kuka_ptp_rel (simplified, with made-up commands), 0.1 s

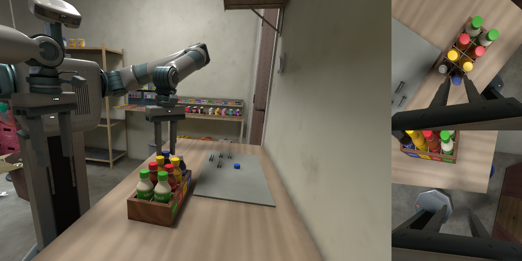R joints 105 40 -92 137 -77 87 -108, 410 -155 978, 0 0 -100, 40 -92 0, 60. L joints 115 33 -117 118 -77 69 57, 519 141 936, 1 0 -100, -36 -93 0, 40. Torso joints 647. Base. Camera 978 -325 1180, -56 79 -24, 81 59 4

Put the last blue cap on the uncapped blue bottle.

L: PTP_REL {A1 0.78, A2 0.90, A3 0.40, A4 -0.42, A5 1.01, A6 1.00, A7 -1.38}
